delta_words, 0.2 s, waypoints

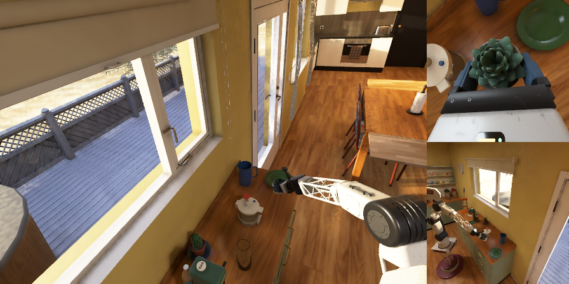R 320 1077 1065, -42 64 64, 84 0 54, 81. Camera 2142, -6 55 84, 99 10 0

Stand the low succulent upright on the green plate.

R right 15 down 3 away 54 cw 2 close 10
